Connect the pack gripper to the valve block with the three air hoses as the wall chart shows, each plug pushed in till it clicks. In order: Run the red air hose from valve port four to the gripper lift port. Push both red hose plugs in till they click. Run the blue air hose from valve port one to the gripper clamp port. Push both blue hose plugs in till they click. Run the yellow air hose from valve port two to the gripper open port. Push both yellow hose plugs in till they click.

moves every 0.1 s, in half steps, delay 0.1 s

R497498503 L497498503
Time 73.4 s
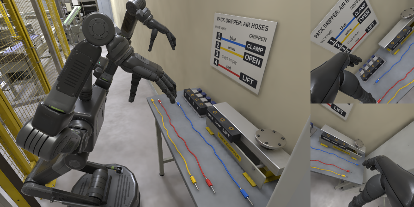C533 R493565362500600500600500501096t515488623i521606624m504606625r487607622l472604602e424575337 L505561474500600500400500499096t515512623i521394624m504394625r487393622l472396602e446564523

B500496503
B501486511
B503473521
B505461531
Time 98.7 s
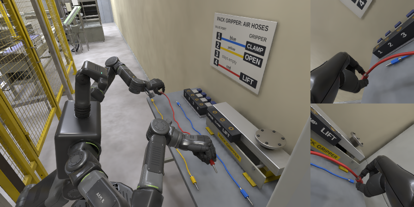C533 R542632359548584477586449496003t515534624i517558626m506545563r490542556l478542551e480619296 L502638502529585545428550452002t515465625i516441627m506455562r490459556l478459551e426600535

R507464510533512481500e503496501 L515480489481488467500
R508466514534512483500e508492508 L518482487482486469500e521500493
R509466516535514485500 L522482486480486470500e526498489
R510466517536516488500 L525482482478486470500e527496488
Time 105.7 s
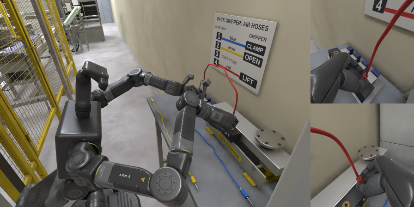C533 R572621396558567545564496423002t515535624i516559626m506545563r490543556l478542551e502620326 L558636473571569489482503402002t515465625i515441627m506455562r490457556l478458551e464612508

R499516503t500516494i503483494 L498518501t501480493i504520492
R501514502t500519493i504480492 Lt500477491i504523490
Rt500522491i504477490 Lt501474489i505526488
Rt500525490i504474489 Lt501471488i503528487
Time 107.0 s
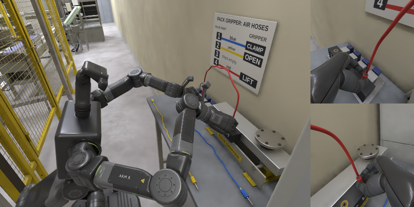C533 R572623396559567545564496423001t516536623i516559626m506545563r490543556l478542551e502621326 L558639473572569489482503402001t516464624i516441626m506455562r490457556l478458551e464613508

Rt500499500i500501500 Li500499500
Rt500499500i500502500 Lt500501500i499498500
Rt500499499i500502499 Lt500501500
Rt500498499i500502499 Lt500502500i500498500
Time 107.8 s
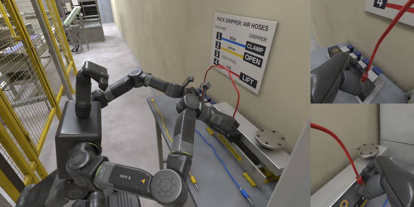C533 R572623396558568545564496423011t515529624i515566626m507544566r490542559l478541553e502622326 L558639473571569489482503402012t515472625i515435626m507456566r490458559l478459554e464613508

R498490501501500502500m500500503r500500504l500500503 L498492501497500499500t500499500m500500503r500499503l500500503
R498480501503500501500t500501500m500500502r500500502l500500502 L498482501497500497500i500501500m500500502r500500502l500500502
R496470502505498502500m500500502r500500502 L498472501496500495500
R496466502505498502500 L498468501496500495500m500500502l501501502
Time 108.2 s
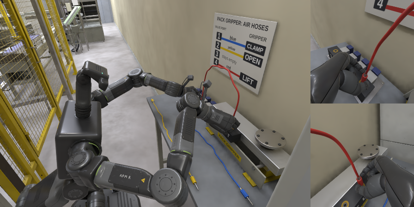C533 R572621396558567546564497423011t515529624i515566626m507543571r490542563l478540557e502621326 L558637473572568488482502402011t515472625i515435626m507457570r490458564l478460558e464613509

R496472502m500500502r500500502l501500501 L500474500m500500502r500501501
R498486501m500500502r500499501 Lm500500502r500501501
Rr500499501 Lm500500502r500501501
Rr500499501l500499501 Lm499500502
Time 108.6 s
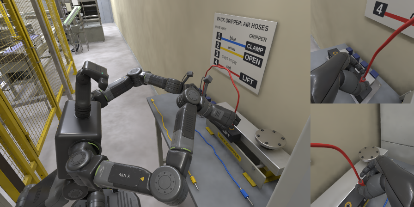C533 R572617396557567548564500424011t515529624i515566626m507543574r490541565l479540559e502619327 L558633473573567487482500402011t515472625i515435626m507457573r490460565l479461559e464612509

Lr500500501
Rt500502500i501496500 Lt500497500i500504500
Rt500505500i501494500 Lt500494500i500506500
Ri501494500 Li500507500
Rt500504500i500494500 Lt500495500i501507500
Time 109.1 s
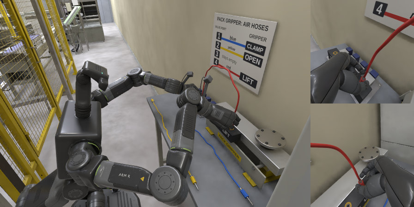C533 R572617396557567548564500424007t515531624i516563626m507543574r490540566l478539560e501619327 L558633472573567487482500402007t515469625i515438626m506457574r490460566l479461559e464612509

Rt500504500i500494500 Lt500495500i501507500
Rt500504500i501494500 Lt500495500i501507500
Rt500504500i501493499 Lt500495500i500503499
Rt500505500i500499499 Lt500493498i501509497
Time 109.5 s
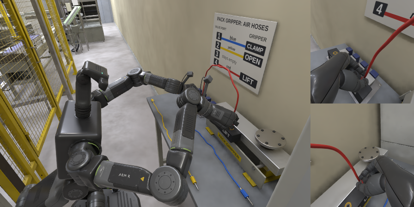C533 R572617396557567548564500424000t515536624i516556626m507543574r490540566l478539560e501619327 L558633472573567487482500402000t515464625i516444627m506457574r490460566l479461559e464612509

Rt500505498i501492497 Lt501486496i502515495m501500497r500500497l500500498
Rt501511496i502486495m500500497r500500497l501501498 Lt502481494i504520493l500500497
R498500501t501515494i503481493 L497500499m500500497l501500497
R498506501t501515495i503482494m500500497r500500497l501501497 L497506499m500500497r500500497l501500497
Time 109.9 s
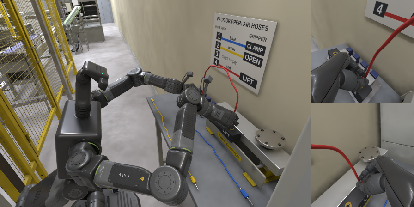C533 R572617396557567548564500424000t515537624i516556626m507543574r490540566l479539559e501619327 L558633473573567487482500402000t515464625i516447626m506457572r490460564l479461558e463612509

R496514502m500500497r500500497l501500497 L497516499m500500497r500500497
R496520502m500500497r500500497 L498522501t501482493m500500497l500500498
R499528503m500500497r500500497l500500498 L500528500m500500497r500500497l500500498
R500534504m500500497r500500497l500500498 L502534499
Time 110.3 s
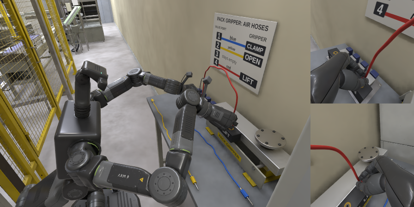C533 R572617396558566548564499423000t516536625i516554626m507543569r490540561l479540556e501619326 L558634473574566487482501402000t516464625i516447626m506457568r491460561l479461555e463612509

R502538505 L502540499m500500497r500499497l500499498e505512498
R502540505i503482493m500500497r500501497l500501498 L502542499
R502542505 L504540498
R503540507 L505532498m500499498r499499499l500499499
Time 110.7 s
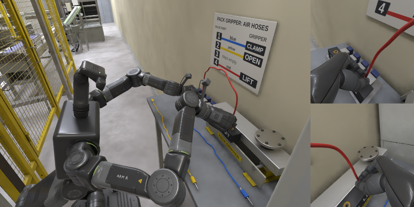C533 R571619396559565548564499423000t519537624i516555626m507543566r490541558l479540553e501621325 L558637473574566487482501402000t519464625i516447626m506457565r491459558l479460552e464614509

R502524505m500501498r500501499l500501498 L503520497
R501512506 L501512497
R501502506 L501504497t498481494m500499499r500499499l500499499
Rm500501499r499501499 L503502497499500503500
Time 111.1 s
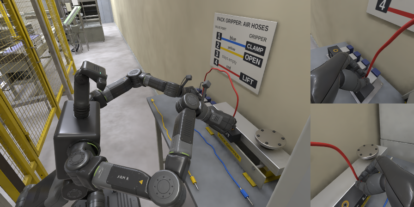C533 R572621396558566548564499423000t519537624i516555626m507544564r490542557l478541551e501622325 L558637473574566487482501402000t519464625i516447626m506456563r490458557l478459552e464614509

R500502504
hold
hold
hold
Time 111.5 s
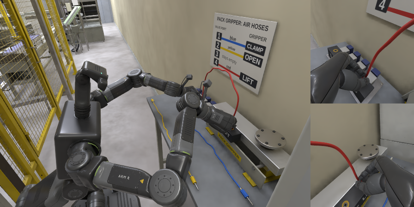C533 R572621396557567547564499423000t518537624i516555626m507545563r490542556l478542551e501621326 L558637473574566487483500402000t518464625i516447626m506455563r490458556l478458551e464614509

hold
hold
hold
hold
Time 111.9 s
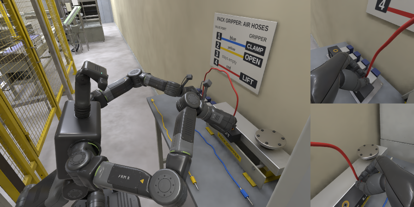C533 R572621396557567547564499423000t518537624i516555626m507545563r490542556l478542551e501621326 L558637473574566487483501402000t518464625i516447626m506455563r490458556l478458551e464614509

Rt498513495i503485494m500500501l500500501 L499504498t498484494i503516494m500500501l500500501
R500502504t498504498i501495497m500499505r500498502l501499503 L499502498t498494497i501504498m500501505r500502502l501502502
R500500504t497493500i499507499m500499506r500499505l501498507 L501500497t497505499i499492499m500502508r500502507l500501504
R496498502t497490500i498511499m500498508r500498509l500498505 L497498499t497510500i498486500m500500506r500502509l500502505
R485494491t497489500i499512499m499499506l500499503 L484494503t497511500i498488499m500499504l500501504
R473486479t499494500i499510500m499500505l500500502 L464488507t499507500i499490499m500499503r500499503l500500502
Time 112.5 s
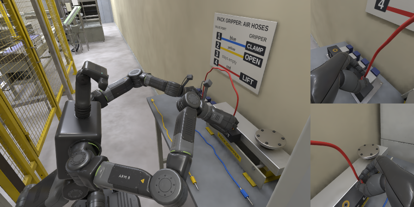C533 R572621396557567548564500424004t516532624i516560625m507544569r490541561l479540556e501621326 L558638472573567487482500402004t516467624i516440626m506456570r490460562l478460555e464614509

R460482465496498502500i500503500r500500502 L448482510503502503500t499502500i499498499r500500501l501500502e476486526
R455486457491494504500 L439484512508506508500r500500501e473482527
R461494452481488506500l500500502 L445492514514510516500i500502501m500501501l500500502e474482525
R473502453471484508500i500499500 L456500513519516524500e478482519
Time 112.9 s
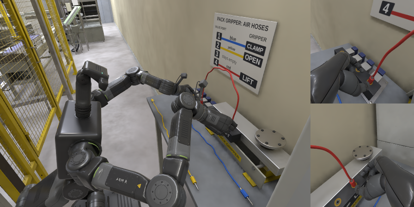C533 R565619390555569547566498425015t515526624i515568625m506544574r490540566l478540558e498620319 L549635474572568488481502402015t515474625i515432625m506455572r490460566l479460558e459611514

R481506458467482510500l501500501 L467504515523518527500m500501501l500500501
R486508463465482511500 L471502513523520527500m500500501
R486508464467482510500 L473504512523518527500
R486508464466480508500 L473504512523518527500
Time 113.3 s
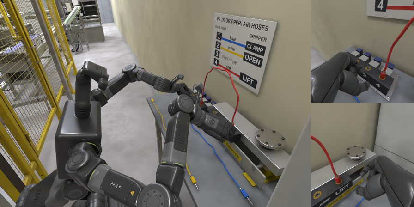C533 R560620381545581537575488435014t515526624i515568625m506544574r490540566l479540559e494618313 L541636477558581491468513406014t515473625i515433626m506457573r490460566l478460559e455608518

R489510465466480508500 L474506510522518525500
R492512466465482511500 L478504510522520525500
R494512468465482511500 L481504511525520526500
R496514467467482510500 L482506514525518526500
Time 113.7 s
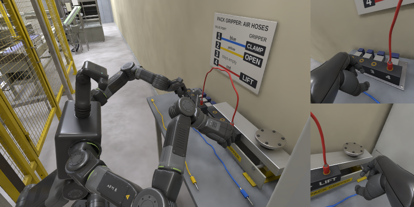C533 R558623373535591522584480449014t515526624i515568625m506544574r490540566l479540559e491617309 L536637479542591499453520414014t515473625i515433626m506456574r490460566l479460559e453605519

R500514470466482508500 L483506512522518525500e497484497
R502514471466482508500 L484504514522518525500
R503516472467482510500 L487506515522518525500
R505518472467482510500 L489506514522518525500
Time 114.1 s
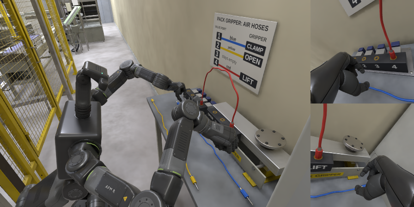C533 R557627366527596503591476466014t515526624i515568625m506544574r490540566l479540559e490617307 L532639482525596510438524425014t515473625i515433626m506456574r490460566l479460559e452602518

R508520473466480508500 L490506513522518525500
R510520474466480508500 L493506514525518526500
R513522475467482510500 L494506516525520526500
R515524476467482510500 L496506515522520525500
